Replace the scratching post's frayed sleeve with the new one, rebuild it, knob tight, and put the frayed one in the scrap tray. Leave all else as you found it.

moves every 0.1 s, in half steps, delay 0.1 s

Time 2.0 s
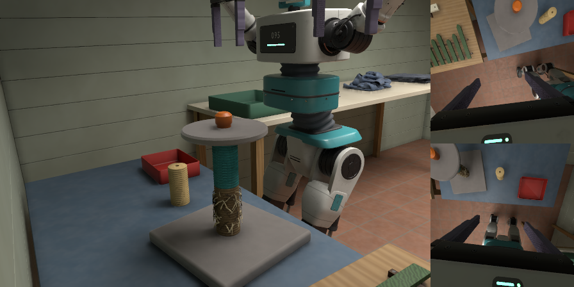C516 R509505519500600500455500589128e500446593 L566501435500600500454500589128e632449467

hold
B501500503
B502500512
B503500524
L502500499 B505500535
R502500499 B507500545
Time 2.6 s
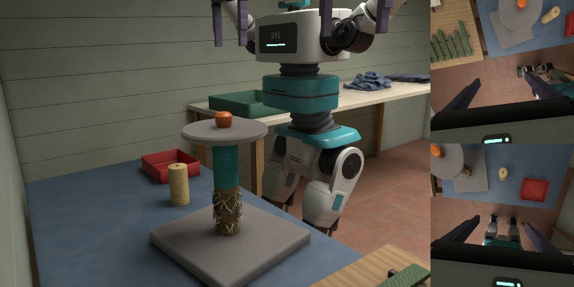C516 R511505515500600500450500587128e499446590 L572501434500600500450500587128e636449468

L502500499 B509501555
R501500497 B510501563
B511501569
B512500573
L501500502 B512500576
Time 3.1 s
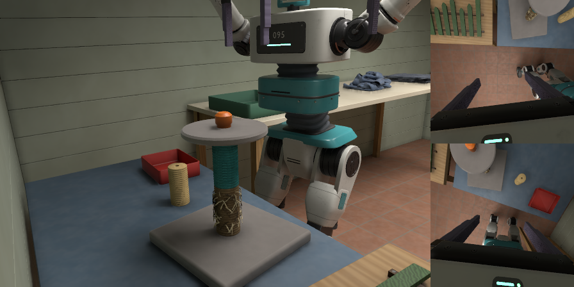C516 R522505496500600500431500573128e494446568 L601501432500600500431500573128e653449479

B512501577
B512501575
B512501572
B511501568
B510501562
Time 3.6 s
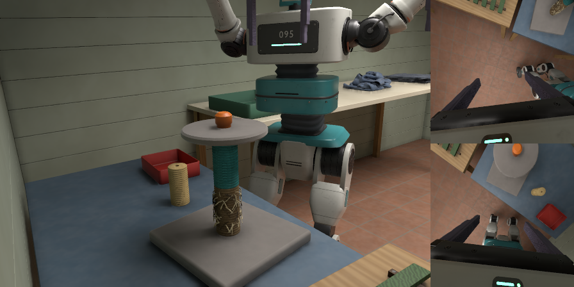C516 R540505479500600500415500553128e494446538 L632501437500600500415500552128e672449499

B508500555
B507500545
B505500534
R498500501 L497500499 B504500523
B502500512
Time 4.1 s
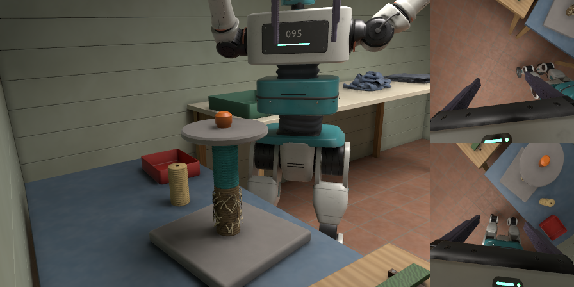C516 R556505470500600500406500534128e499446519 L655501447500600500406500534128e681449515

R498500501 L496500498
hold
L500498500
hold
hold
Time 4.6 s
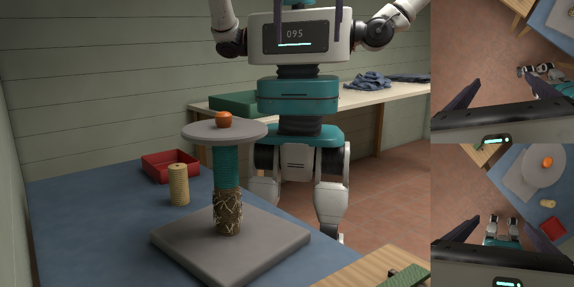C516 R556505470500600500406500533128e499446517 L656501448500600500406500533128e682449516

hold
hold
Re489520483
Re481540467
Re482548461
Re488548463
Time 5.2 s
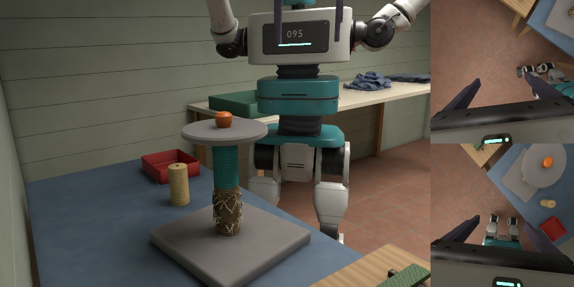C516 R557505470500600500406500533128e497450514 L656501448500600500406500533128e682449517

Re491550463
Re496552464
Re502554466
Re507550470
hold
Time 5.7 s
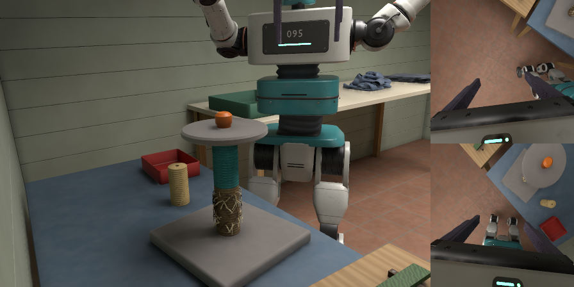C516 R556505470500600500406500533128e495464504 L656501448500600500406500533128e682449517

hold
hold
R496506498500518500460e493490507
R490516492500538500460e486474519 L497504499501500502460
R484524489500560500460e482472521 L486516500505496511460
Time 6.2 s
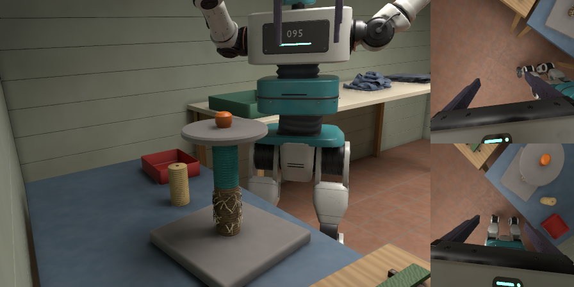C516 R556506469500600500409500542128e495467502 L656501448500600500406500533128e682449517

R481530486500578500500e481486515 L471532499508492523460
R479532482500586500464e479496509 L451554498510490538500
R479534482500588500500e481500507 L433568495514486551460
R478534484500588500500 L420570494514484555466
R478534484500588500500 L416566492513486553500e549602476
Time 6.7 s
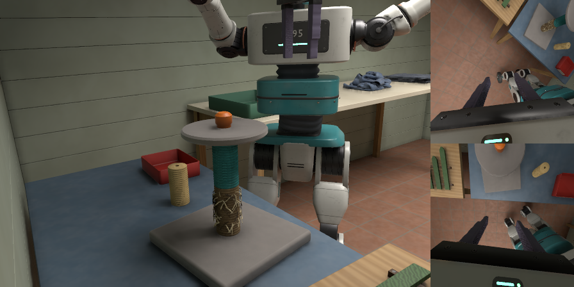C516 R550514465500600500463500593075e490463506 L643514447467594508409466522059e689459513

R478534484500588500500 L412560492512486552500e544612476
R478534484500588500500 L408556490509486551500e532598484
R478532484500590500500 L405550489506488546500e518566491
R478532484498590501500 L404544488504488543500
R478534484498588501500 L403538486503488538500
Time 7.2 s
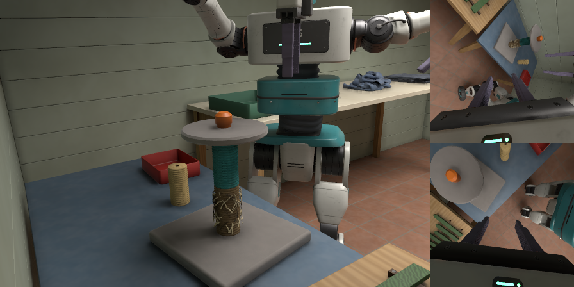C516 R544524460500600501546500589076e487463507 L618530444427568509433426508055e699484507

R479534485500588500500 L403534486502490537500
R478534484499588498500 L401530487502490532500
R478534484500588500500 L400526485501490531500
R478534484500590500500e499492506 L400522485499490529500
R478532484498590501500 L402522484498490527500
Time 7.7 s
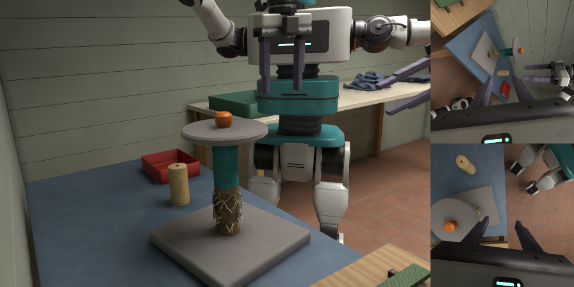C516 R538533456500600501597500525076e484463508 L590538441408540502460408500055e698501500

R475528483498588501500 L402524484498490527500
R472522478500588500500 L402524484498490527500
R467516474500588500500 L404524483498490527500
R464510473500588500500 L407524484497492525500
R460504471500588500500 L415522486498492523500
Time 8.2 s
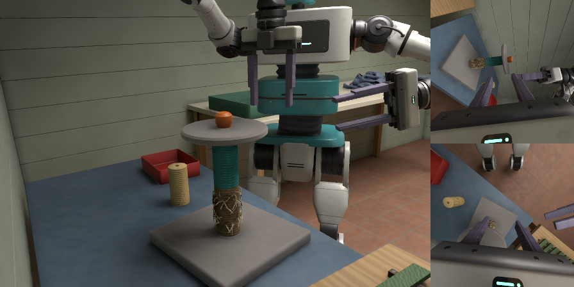C516 R531539451500600500587500451076e485462508 L565544437402517495483401499055e688528490

R455498467500588500500 L429518489499492520500
R450490463498588501500 L450514492497494514500
R449484461498588501500 L470510493498496508500
R445478459500588500500e517498494 L485504495
R441474457501588502500e520504490
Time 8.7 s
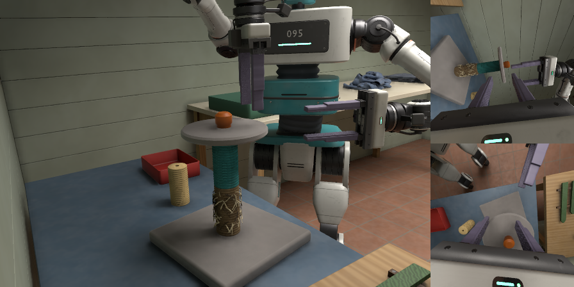C516 R517537440501600500513500401076e485462508 L548548434401500490500400500055e674547488

R441468457501580502500e517514486
R449470461500568500500e513524482
R462476470498550501500e508526483
R474486481499532503500
R487492491500516500500
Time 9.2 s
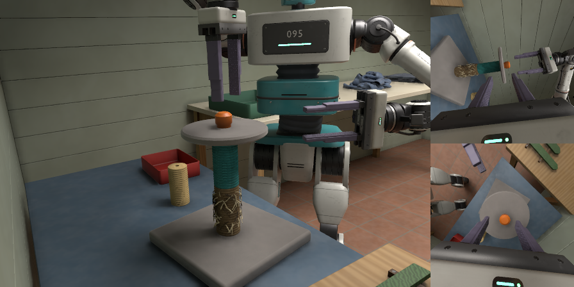C516 R504530431501600500454500411076e489466504 L547548434401501490499400500055e673547488

R496498498500504500500
hold
R500500500
hold
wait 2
R499518498
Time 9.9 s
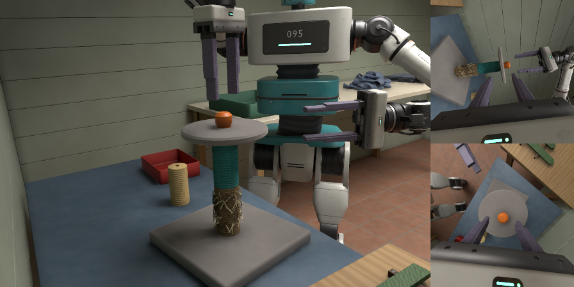C516 R503529429500600500448500415076e490468503 L547548434401501490499400500055e673547488

R498540497
R496556498
R497560499500500500477
R499550498
R500532500
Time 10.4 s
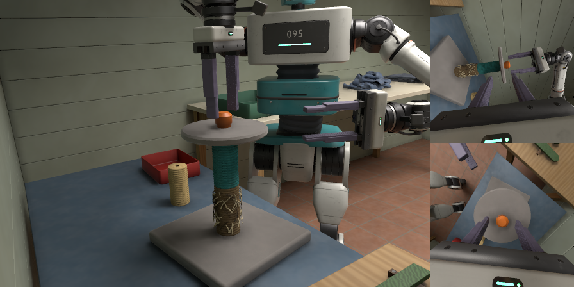C516 R502540429500600500448500415076e488471503 L547548434401501490499400500055e673547488

R500516500
hold
hold
R500498500500500500472
hold
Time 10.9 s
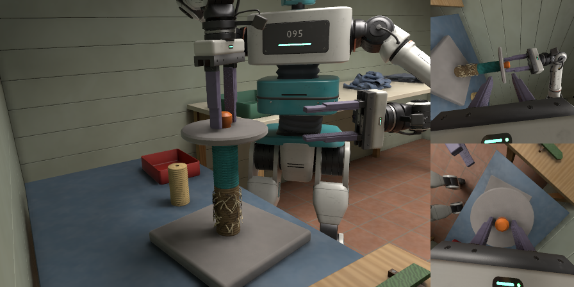C516 R502545429500600500448500415053e487472502 L547548434401501490499400500055e673547488

hold
hold
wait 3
R500498500500472500500
R500498500500442500500
R500498500500432500500
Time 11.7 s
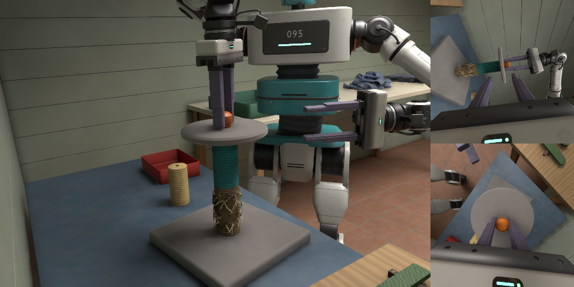C516 R502545429500600500461500408036e487473502 L547548434401501490499400500055e673547488

R500498500500436500500
R500498500500460500500
hold
hold
hold
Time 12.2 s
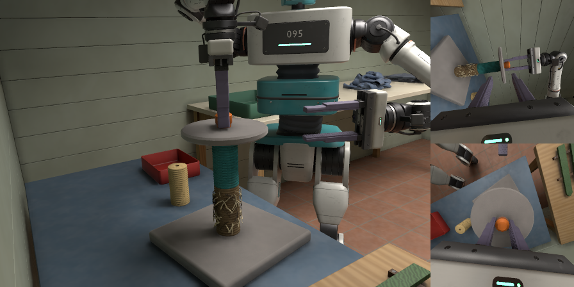C516 R502545429500600500497500400036e486474502 L547548434401501490499400500055e673547488

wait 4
R500496500500456500500
R500496500500412500500
R500496500500398500500
R500496500500398500500
R500496500500396500500
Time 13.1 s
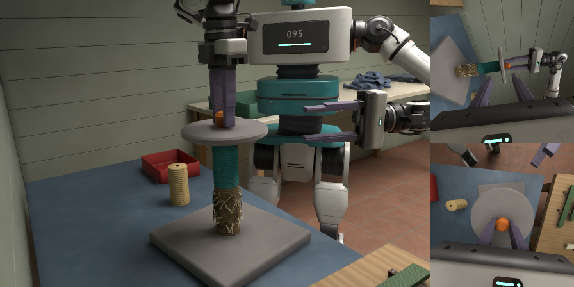C516 R502545429500600500547500412036e485475502 L547548434401501490499400500055e673547488

R500496500500396500500
R500496500500396500500e497502499
R500496500500396500500
R500496500500398500500
R500496500502398499500
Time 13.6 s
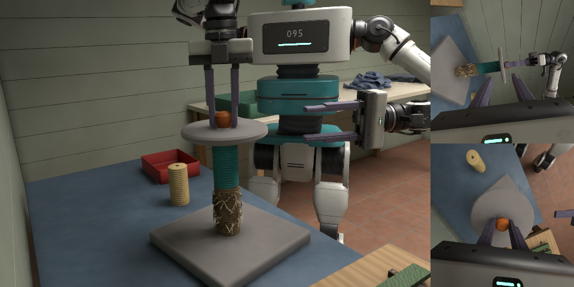C516 R502545429500600500600500491036e483477502 L547548434401501490499400500055e673547488

R500496500502396499500
R500496500500396500500
R500496500500396500500
R500496500502396499500
R500496500502396499500
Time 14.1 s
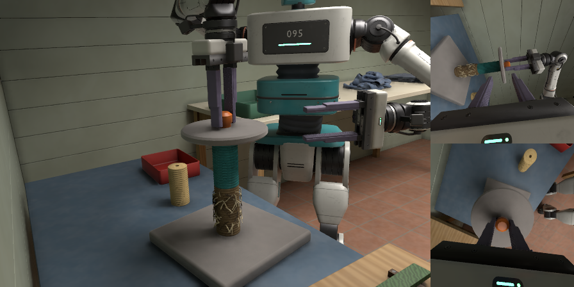C516 R502544429500600500555500583036e482480501 L547548434401501490499400500055e673547488

R500496500500398500500e501502497
R500496500500398500500
R500496500500396500500
R500496500500396500500
R500496500500396500500
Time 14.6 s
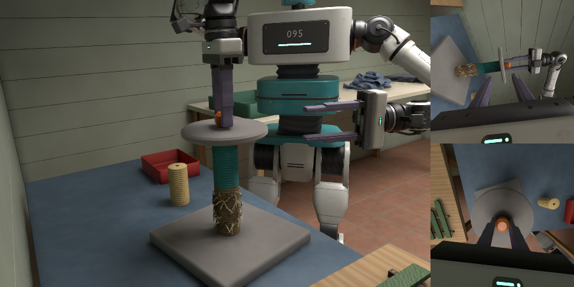C516 R502544429500600499462500592036e481481501 L547548434401501490499400500055e673547488

R500496500500396500500
R500496500500396500500
R500496500500398500500e503498498
R500496500500404500514
R500496500500440500500
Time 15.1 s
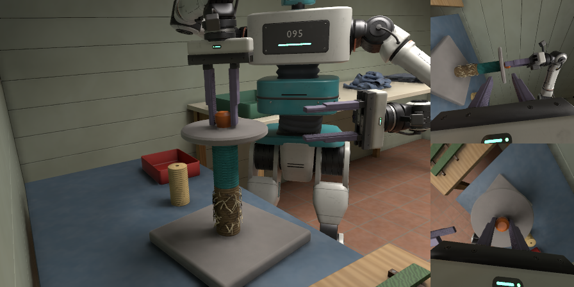C516 R502544429500600500402500520036e481483501 L547548434401501490499400500055e673547488

R500496500500478500500
hold
hold
hold
R500504500501508502500
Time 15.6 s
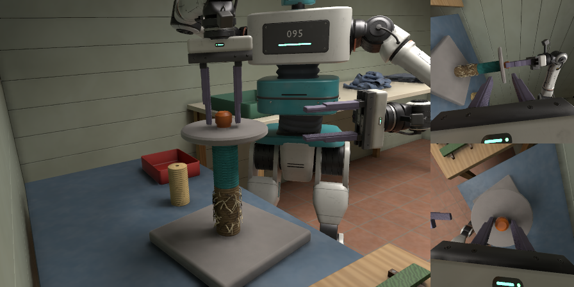C516 R502544429500600500400500502050e481483501 L547548434401501490499400500055e673547488

R500502500501546502500
R501500502500584500500
R501500502500602500500
R500500500500606500500
R500500500500606500500
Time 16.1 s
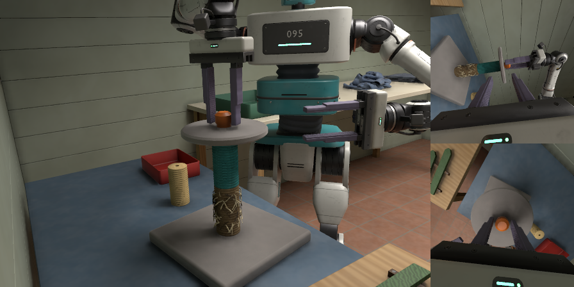C516 R502544429500600500421500561050e481482501 L547548434401501490499400500055e673547488

R500500500500606500500
R500500500499606498500
R500500500499606498500e501486502
R498500501500606500500
R500500500500606500500
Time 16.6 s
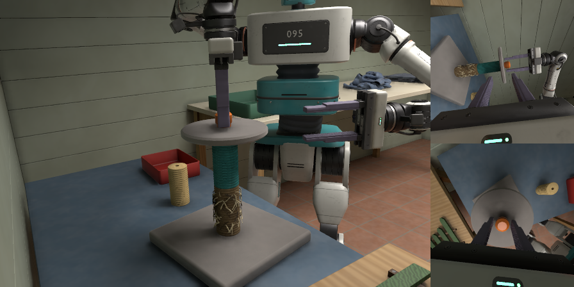C516 R502544429500600500509500600050e482481501 L547548434401501490499400500055e673547488

R500500500500606500500
R500500500500606500500
R502500499500606500500
R500500500500606500500
R500500500500606500500
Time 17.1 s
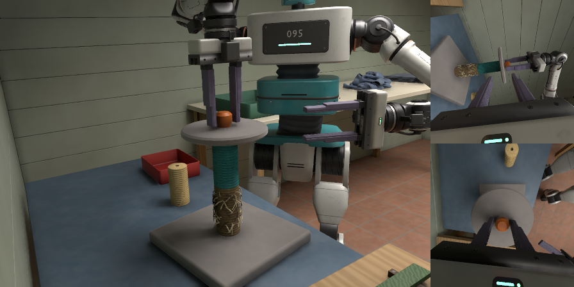C516 R502544429500600500589500545050e483479501 L547548434401501490499400500055e673547488

R500500500500606500500
R500500500500606500500
R500498500500606500500e507486503
R500500500500606500500
R500500500500606500500
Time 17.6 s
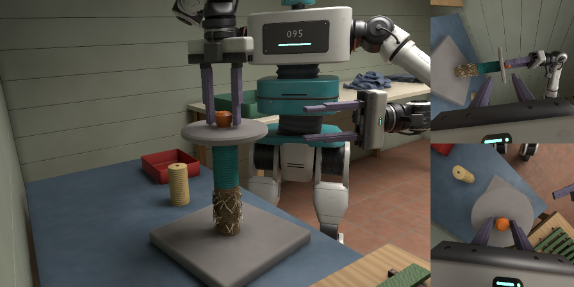C516 R502544429500600500591500458050e484477502 L547548434401501490499400500055e673547488

R500500500500606500500
R500500500500606500500
R500500500500606500500
R500500500500606500500
R500500500500606500500
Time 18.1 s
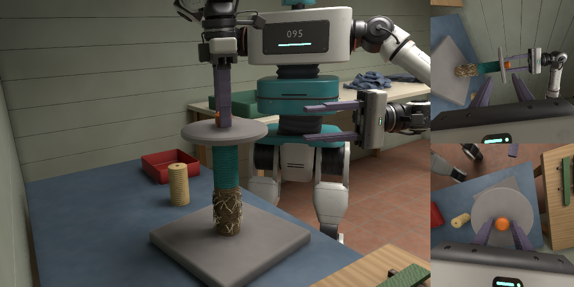C516 R502544429500600500502500400050e485474502 L547548434401501490499400500055e673547488

R500500500500598500500
R500500500502560499500
R500500500502522499500
hold
R500500500500498500474
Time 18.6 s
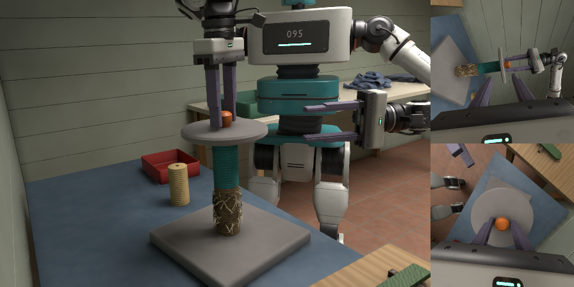C516 R502544429501600500447500415050e486473502 L547548434401501490499400500055e673547488

hold
hold
hold
hold
hold
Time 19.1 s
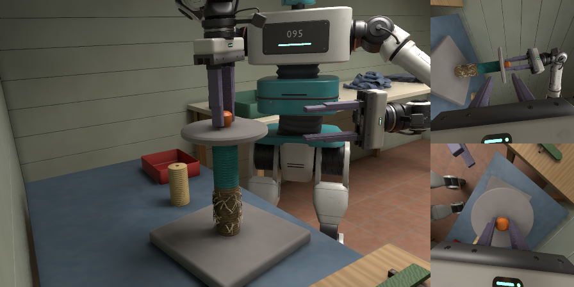C516 R502544429501600500448501415036e486473502 L547548434401501490499400500055e673547488

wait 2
R500500500498456501500e502494499
R500500500498412501500
R500500500498396501500
R500500500498394501500
R500500500498394501500
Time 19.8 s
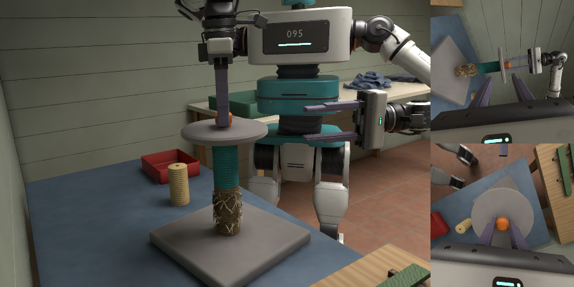C516 R502544429500600501508500400036e486474502 L547548434401501490499400500055e673547488

R500500500500394500500
R500500500500394500500
R500500500499394498500
R500500500499394498500
R500500500500394500500
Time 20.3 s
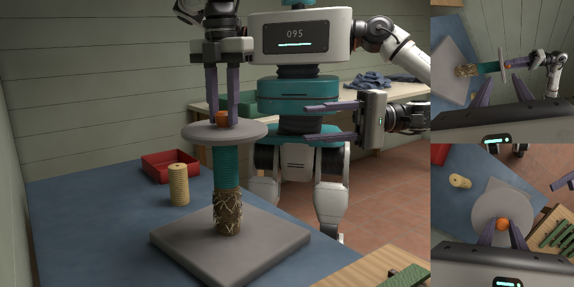C516 R502544429500600500588500453036e484476502 L548548434401501490499400500055e673547488

R500500500500394500500
R500500500500394500500
R500500500500392500500e497502499
R500500500500392500500
R500500500502394499500
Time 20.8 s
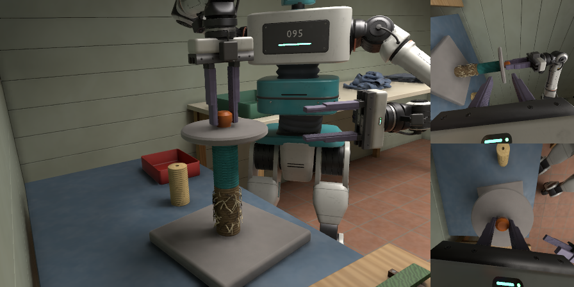C516 R502544429500600500586501550036e483478502 L547548434401501490499400500055e673547488

R500500500502394499500
R500500500500394500500
R500500500500394500500
R500500500502394499500
R500500500500394500500
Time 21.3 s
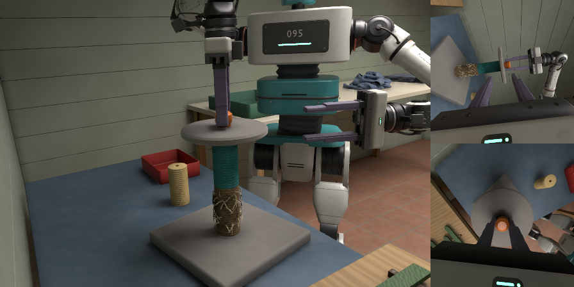C516 R502544429500600500504500600036e481480501 L547548434401501490499400500055e673547488

R500500500500394500500
R500500500500394500500
R500500500500394500500
R500500500501394502500e504498500
R500500500501394502500
